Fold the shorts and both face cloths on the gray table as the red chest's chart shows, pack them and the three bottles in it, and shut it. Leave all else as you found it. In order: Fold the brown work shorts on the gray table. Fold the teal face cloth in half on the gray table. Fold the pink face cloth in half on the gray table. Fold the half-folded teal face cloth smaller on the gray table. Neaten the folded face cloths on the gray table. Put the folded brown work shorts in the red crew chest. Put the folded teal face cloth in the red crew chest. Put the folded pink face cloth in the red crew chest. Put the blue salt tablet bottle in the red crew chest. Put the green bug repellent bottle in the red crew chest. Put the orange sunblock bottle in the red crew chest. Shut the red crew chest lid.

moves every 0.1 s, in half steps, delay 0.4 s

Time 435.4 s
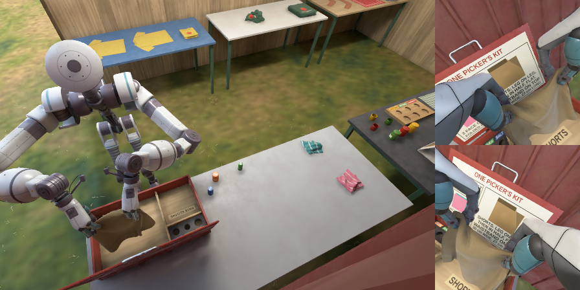C552 R365755332512599505552498415004t522547653i529569655m506573653e233724376 L403755348488599495475502597003t523451652i529428654m506426653e456761459

R511530458 L510530460
R510534465 L511534467
R509534471e515510497 L508534473e493506496
R506534476 L505536478498498499500
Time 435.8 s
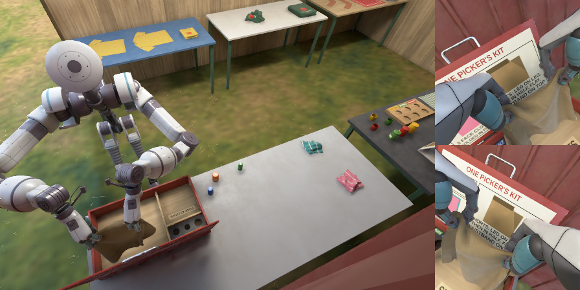C552 R368760322512599505552498415004t522547653i529569655m506573653e237727374 L405760338488599495474502597003t523451652i529428654m506426653e453762456

R503534481 L505534482
R502536488 L504536488
R502534492500500500500 L502530492500500500500
R501526494 L500526496
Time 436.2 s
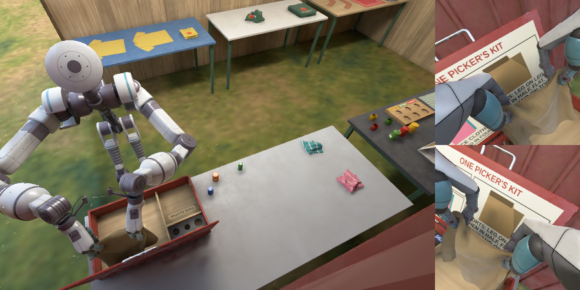C552 R370766316512599505553497415004t522547653i529569655m506573653e240729374 L407766332488599495474502597003t523451652i529428654m506426653e451764454

R501522498 L501522498
R500514500 L503514499
hold
L500498500
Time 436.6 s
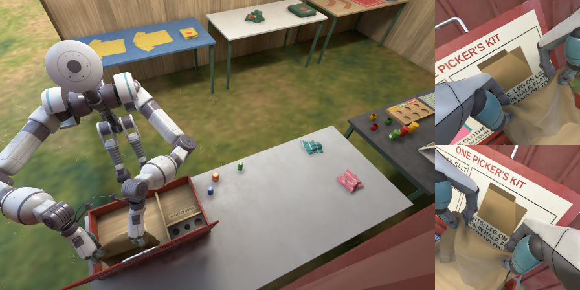C552 R371774312512599505553497415004t522547653i529569655m506573653e242733373 L408774329488599494474502596003t523451652i529428654m506426653e450767455

hold
hold
hold
R500498500
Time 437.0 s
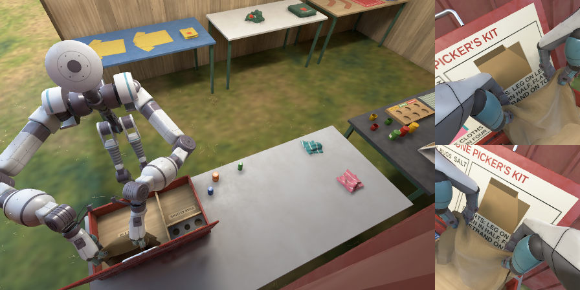C552 R371777312513599505553497415004t522547653i529569655m506573653e242734374 L408777328488599494474502596003t523451652i529428654m506426653e450768455

hold
hold
hold
hold
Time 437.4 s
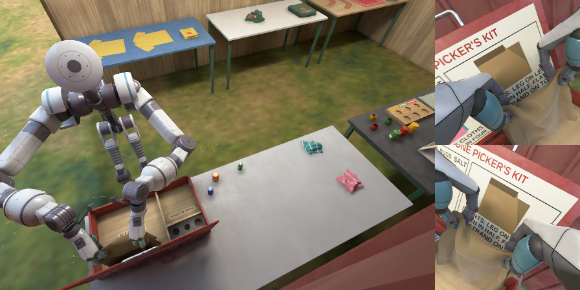C552 R371777312513599504553497415004t522547653i529569655m506573653e241734374 L408777328488599494474502596003t523451652i529428654m506426653e450768455

hold
hold
hold
hold
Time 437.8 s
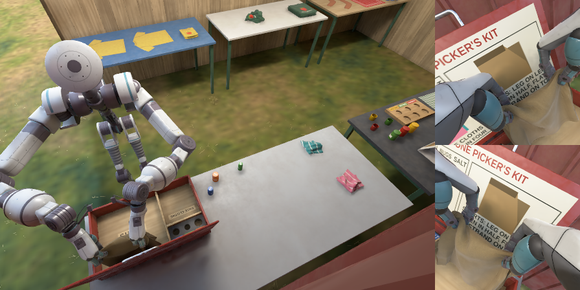C552 R371777312513599504553497415004t522547653i529569655m506573653e242734374 L408776328488599494474502596003t523451652i529428654m506426653e450768455

hold
hold
hold
hold
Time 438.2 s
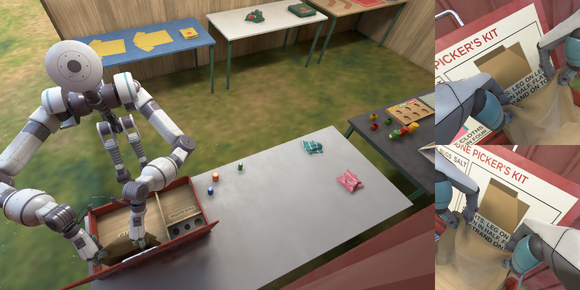C552 R371777312513599504553497415004t522547653i529569655m506573653e242734374 L408776328488599494474502596003t523451652i529428654m506426653e450768455

hold
R499506502 L499508502
R499516502 L499516502
R498524504 L500524504
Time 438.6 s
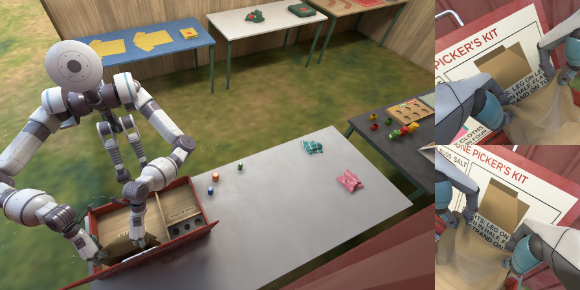C552 R371777312513599504553497415004t522547653i529569655m506573653e242734374 L408776328488599494474502596003t523451652i529428654m506426653e450768455

R497524505e495504502 L499522506
R494522511 L494524511
R492520514 L491522516
R491522520 L490520519
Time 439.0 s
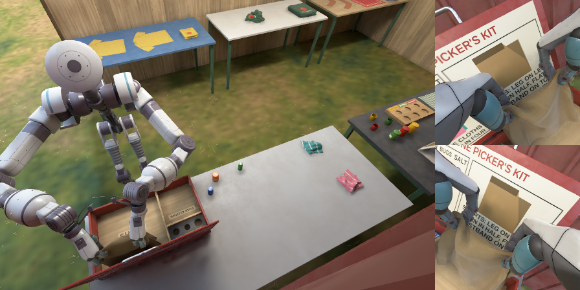C552 R371779312513599504553497415004t522547653i529569655m506573653e241735374 L408779329488599494474502596003t523451652i529428654m506426653e450769456

R489520524 L489518524
R487518527 L487518527
R486516531 L488518530e511510522
R485514533 L487514532e513508523
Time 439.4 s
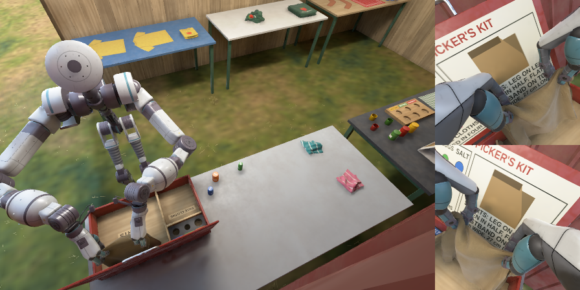C552 R369784315513599504553497415004t522547653i529569655m506573653e239737374 L407784331488599494473503596003t523451652i529428654m506426653e450772459

R486514534 L486514534
R485516535 L484518534
R484518534 L484516534
R485516535e477502508 L484516534
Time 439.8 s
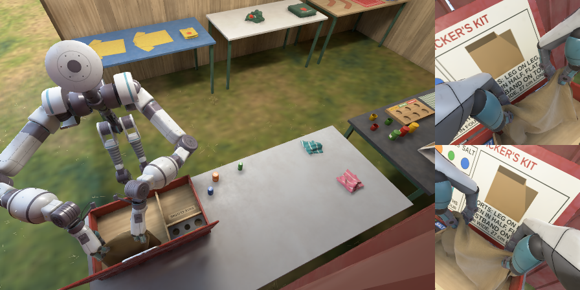C552 R367787321513599504553497415004t522547653i529569655m506573653e234739376 L404787337488599494473503596003t523451652i529428654m506426653e452775463

R485518535e480502507 L484518537
R483518536e477504508 L484520537
R483522536 L484522537
R484522537 L483522536
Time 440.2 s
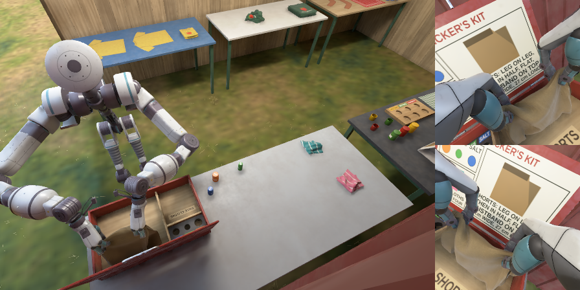C552 R364791328513599504553497415004t522547653i529569655m506573653e230740378 L401791344488599494473503596003t523451652i529428654m506426653e454778468

R485524535 L484522534
R484524534 L484526534
R485526535 L485526535e506510526
R485528535 L485526535e506510526
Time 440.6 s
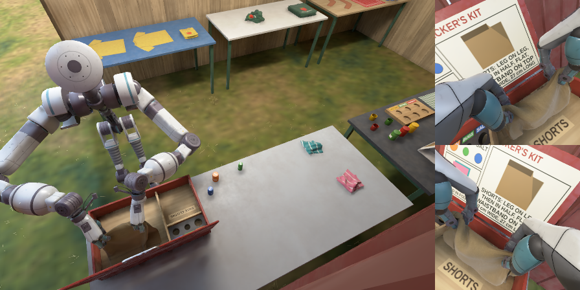C552 R361795334513599504553497415004t522547653i529569655m506573653e226741379 L398795351488599494473503596003t523451652i529428654m506426653e455781472

R485528533 L485528533e505512525
R485530533 L485532533
R486528531 L486530531
R487530532 L487530532
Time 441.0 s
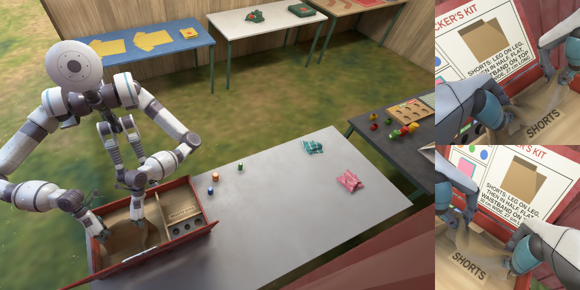C552 R357801342513599504553497415004t522547653i529569655m506573653e221744382 L395800359488599494473503596003t523451652i529428654m506426653e456785478

R486530531 L487530532
R487532529 L487532529
R487530527e486510509 L487532527
R487532527e492508507 L488532526
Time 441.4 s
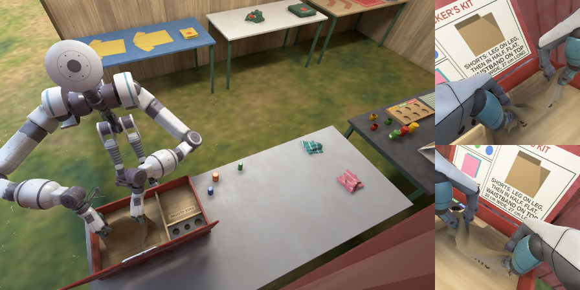C552 R355806348513599504553497415004t522547653i529569655m506573653e218747384 L392806364488599494473503596003t523451652i529428654m506426653e457788482

R488530526e489508508 L488530526
R489530524 L488530526
R489530524 L489530524
R489530524 L489530524
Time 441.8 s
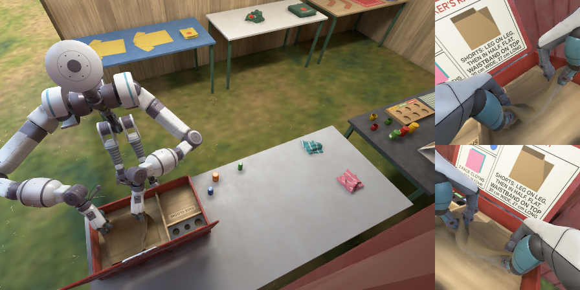C552 R352813355512599504553497415004t522547653i529569655m506573653e215750386 L389814371488599494473503596003t523451652i529428654m506426653e457792489

R490528522 L490528522
R490528522 L491526520
R490526522 L491526520e502506517
R492524519 L492524519
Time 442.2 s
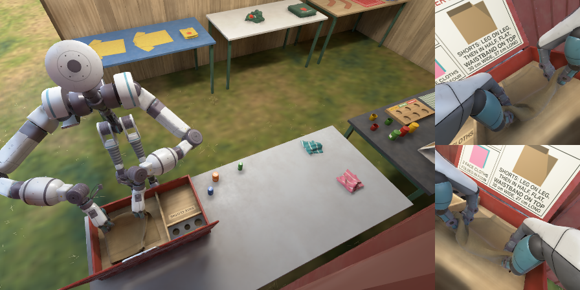C552 R350819359512599504553497415004t522547653i529569655m506573653e213752388 L387819375488599494474503596003t523451652i529428654m506426653e457794492

R492522519 L492522519
R492522519 L491522520
R492518519 L492518519
R493516517 L493516517
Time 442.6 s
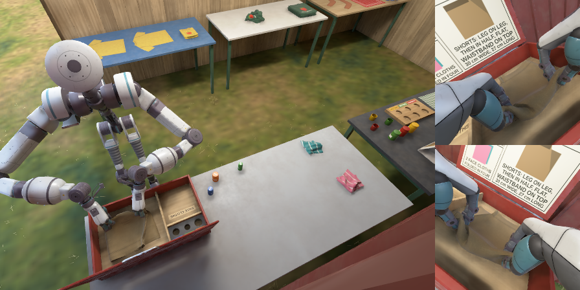C552 R348824363513599504553497415004t522547653i529569655m506573653e211755389 L385824379488599494474503596003t523451652i529428654m506426653e456796496

R492512514e494500503 L492514514
R495508509 L495510509
hold
hold
